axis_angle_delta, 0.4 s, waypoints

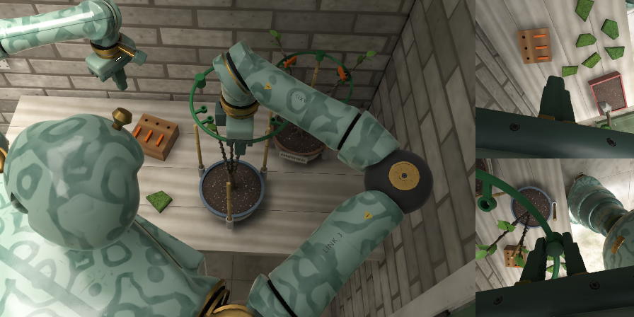R 361 -51 488, 0 -1 -100, -88 -48 1, 22. L 421 326 380, 0 0 -100, -99 15 0, 0. Base. Camera -48 -284 1218, 44 26 -86, 51 -86 0

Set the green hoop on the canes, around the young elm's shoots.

right position: -0.4 2.7 -7.0; rotation: 0.47 -0.31 -0.83 1.2; gripper: 0.0
left position: 0.0 0.0 0.0
base: 0.0 0.0 0.0
